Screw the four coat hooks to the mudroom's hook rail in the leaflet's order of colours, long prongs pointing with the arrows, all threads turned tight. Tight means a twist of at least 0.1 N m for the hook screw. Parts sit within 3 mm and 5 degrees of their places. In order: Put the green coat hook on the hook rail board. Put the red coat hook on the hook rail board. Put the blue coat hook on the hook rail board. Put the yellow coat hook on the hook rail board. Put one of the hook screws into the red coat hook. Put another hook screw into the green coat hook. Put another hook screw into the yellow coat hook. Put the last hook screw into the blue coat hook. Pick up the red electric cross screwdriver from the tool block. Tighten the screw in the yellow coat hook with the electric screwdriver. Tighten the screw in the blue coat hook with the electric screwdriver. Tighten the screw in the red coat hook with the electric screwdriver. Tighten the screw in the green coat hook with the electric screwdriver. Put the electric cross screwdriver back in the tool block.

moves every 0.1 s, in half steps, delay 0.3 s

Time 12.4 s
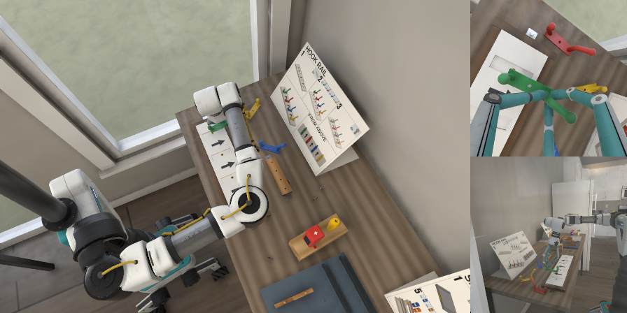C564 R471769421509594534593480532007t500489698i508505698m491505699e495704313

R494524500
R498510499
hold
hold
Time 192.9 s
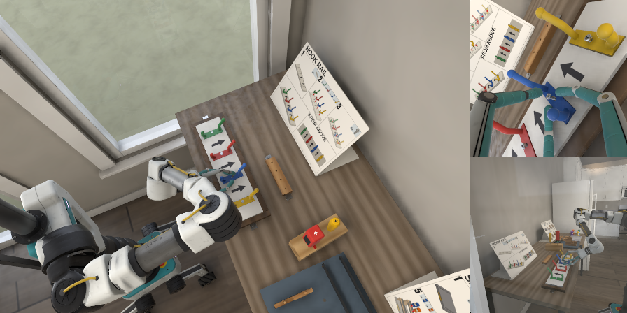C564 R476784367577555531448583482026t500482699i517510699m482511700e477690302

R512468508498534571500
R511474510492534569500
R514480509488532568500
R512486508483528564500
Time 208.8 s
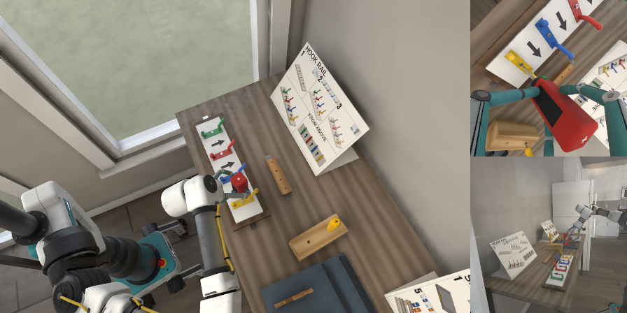C564 R486747342544582537563443553039t500477697i523513699m475515699e479683230

R498502499
R498504499
R498504499
R496506501t500531489i445478471m556475471
R496508501
R496508501
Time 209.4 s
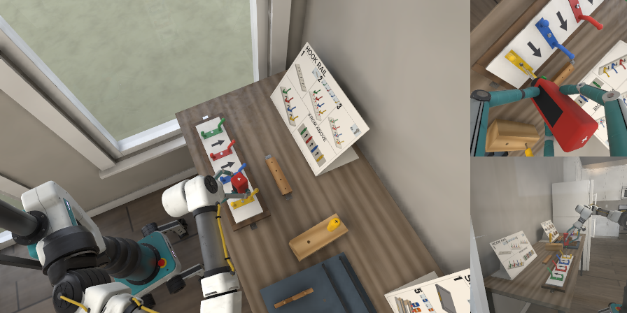C564 R486748342544582537563443553039t500477697i523513699m475515699e479684230

R497508501
R497510501498500499500t500530490m556476472
R498512499
R496512499
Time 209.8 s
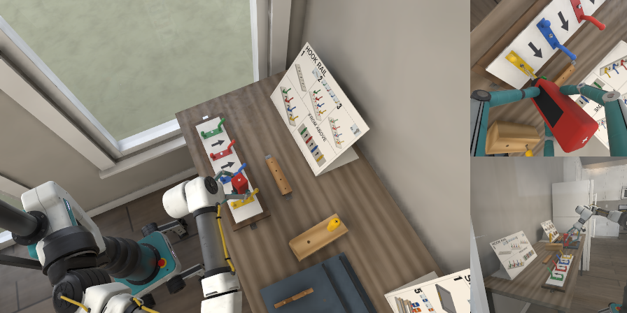C564 R486750342544582537563443553040t500478697i522514699m475515699e479684230

R496512499
R496512499
hold
R498512499t500526491i444475471
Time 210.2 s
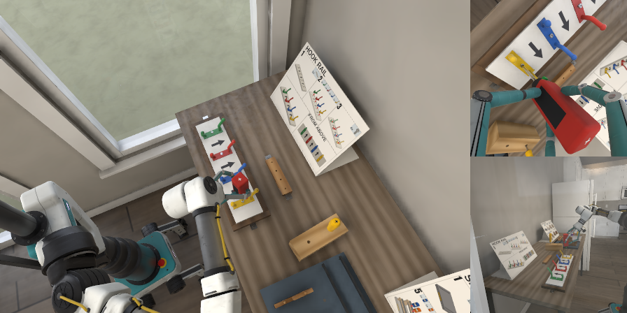C564 R486750342545582537562442553040t500480697i523516699m475518699e479684231

R498512499
hold
R498512499
hold
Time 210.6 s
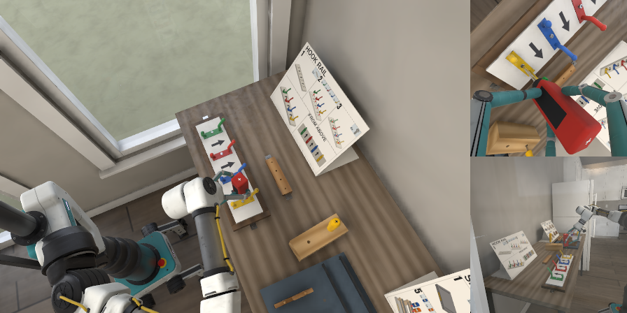C564 R486750342545582537562442553040t500481697i523517699m475519699e479685230

R498512499t500525492i444475471m556473471
hold
R498512499
hold
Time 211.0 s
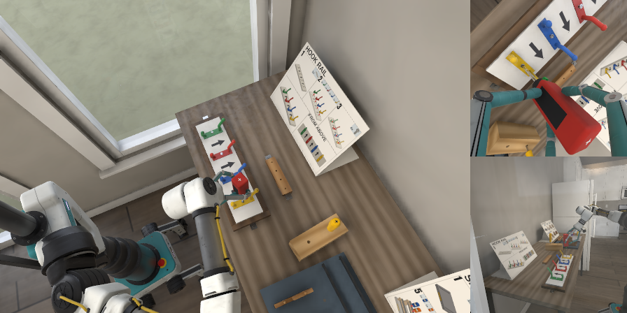C564 R486751341545581537562442553040t500481697i523517699m475519699e479685230

R498512499t500523492m557474471
hold
hold
R497512501
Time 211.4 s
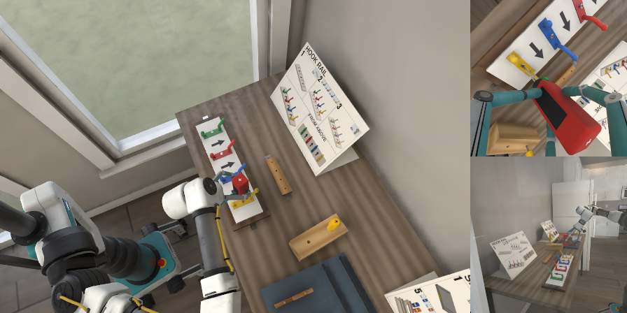C564 R486751341545582537562442553040t500481697i522518699m475519699e479685230

hold
R498512499
R498512499t501522493i444475470m557474471
hold
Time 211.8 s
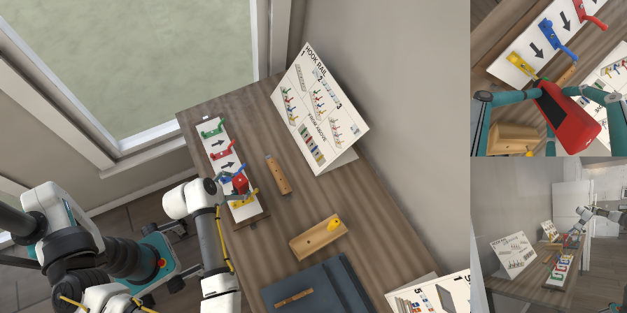C564 R486751341545581537562442553040t500481697i522518699m475520699e479685231

R496512499
hold
R498512499
hold
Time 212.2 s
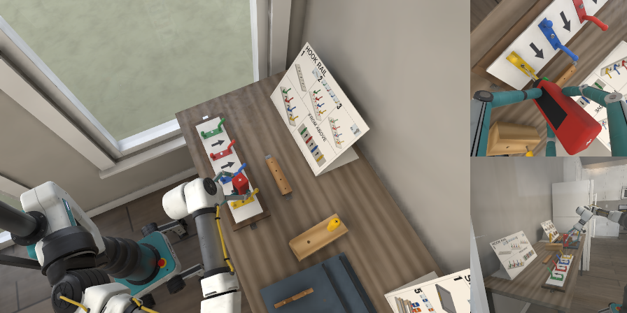C564 R486751341545582537562442553040t500481697i522518699m475520699e479685230

Rt501521494m558474471
hold
hold
hold
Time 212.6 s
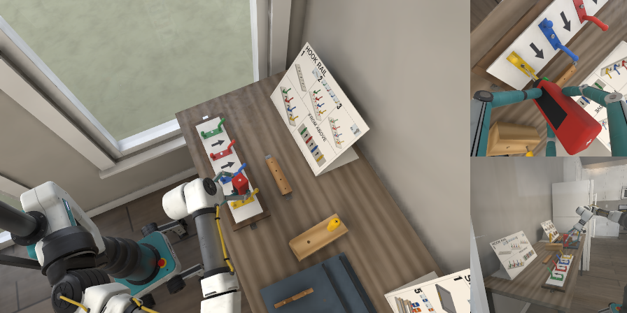C564 R486752341545582537562442553040t500481697i523518699m475519699e479685230

hold
hold
Rt501521494i442478470m558472469
R497510501t501520494i440480470m558468466
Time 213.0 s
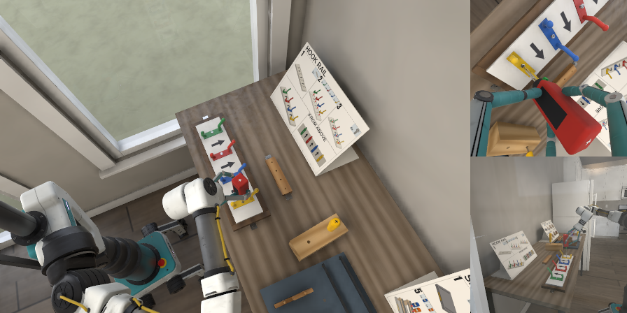C564 R486752341545582537562442553041t500481697i523518699m475520699e479685230

Rt501520494i438482470m556466467
Rt501520494m555466469
hold
Rt501520494m555465468
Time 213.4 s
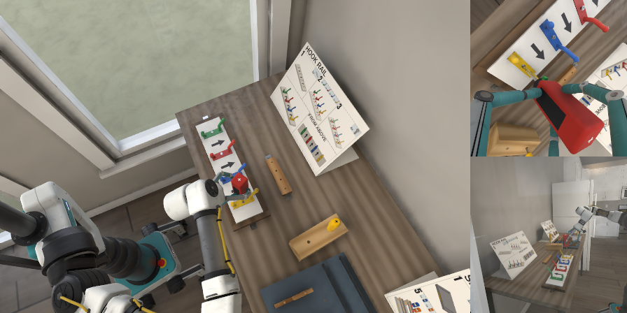C564 R486752341543582538562443554041t500481697i526515698m479524699e479686230

hold
Rt501521494i438483471m555464467
hold
Rt501521494
R500504500501502498500t501521493m554463467
R500498500501498498500t501522493
R501494498500492500500t501522493i438484471
R501492496498486499500t501522493
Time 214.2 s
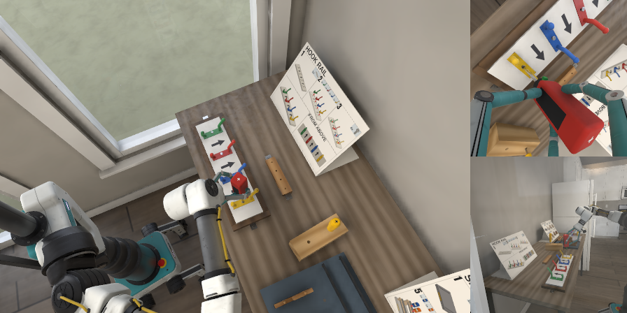C564 R485752341543582537562443554041t500481697i526515698m479523699e479686230

R502492494501480498500t501523493
R502494494501476498500t501523492
R504494495503474499500t501524492i440483471
R503494497503474499500t501524492m557469468e481514459
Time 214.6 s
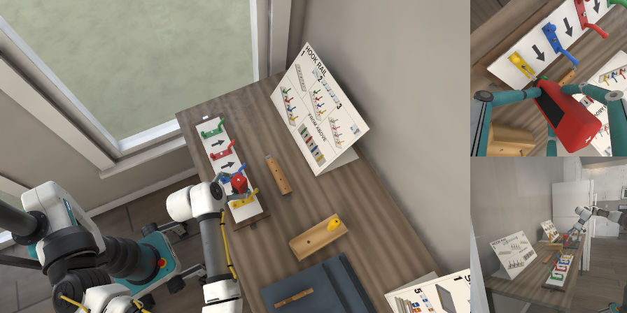C564 R486751341540583540557444559040t500480698i524515698m477519699e478686227

R500494500503476499500t501524492i441480469m556473469
R500494500503480499500t501524492i441479469m557474470
Rt501524492i442478469m558476470
Rt501524492i444479470
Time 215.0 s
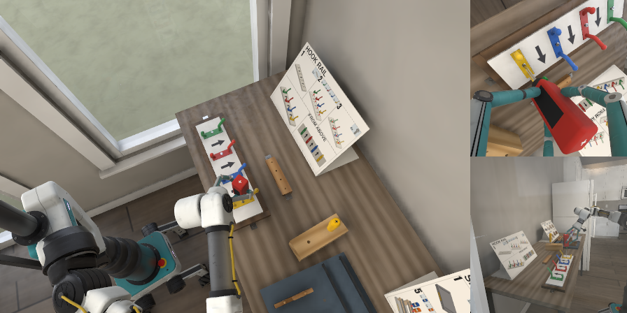C564 R486751341533582546547443568040t500479698i521517698m473514699e476689220

R495494502
R495494502500500500500t501524492i444479470m559477469
R495492502
Rt501524492i444478470m560478469
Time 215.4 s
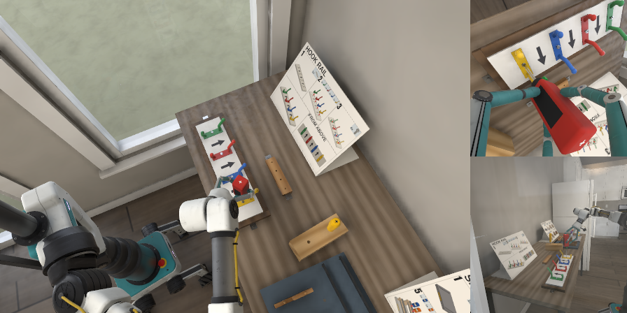C564 R487751341530582548542443571040t500478698i520516698m473514699e474690218

R496492501
R498490499502500501500t501523493m561480469
hold
Rt501523493i446478471
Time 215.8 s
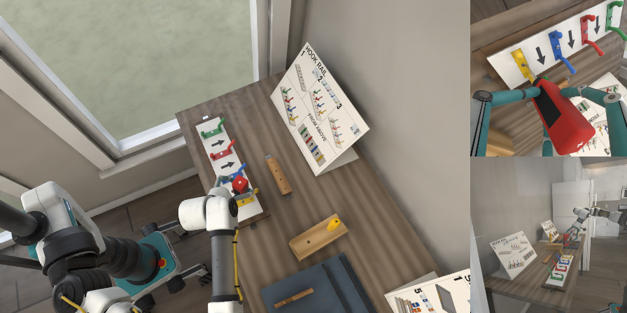C564 R486750341530582548542443571040t500478698i520516698m473514699e475689218

R496496501
hold
Rt501524493i445477471m561480469
hold
hold
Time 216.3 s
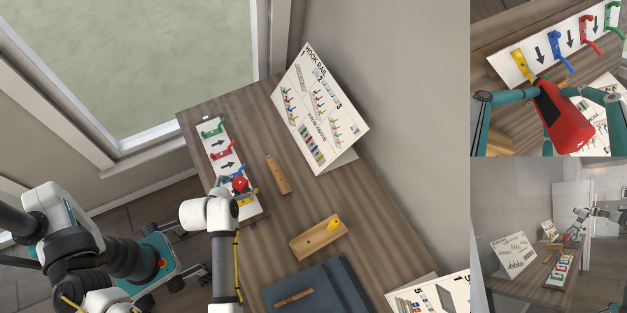C564 R486750341530582549542443571040t500478698i520516698m473514699e474689218

R490478516501502498500
R481462536499506497500
R467460569496510499500
R455474596494516498500e539446629
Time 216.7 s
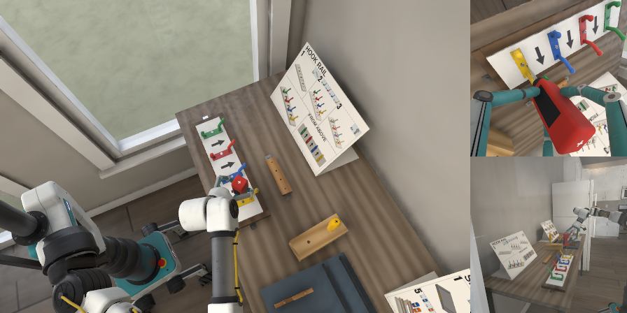C564 R486750341530582549542443571040t500478699i521515698m473514699e474690218

R451490608496518499500e534450648
R453500602497516497500e522456640
R463510574499512497500e513482605
R477514545499508497500e507494562
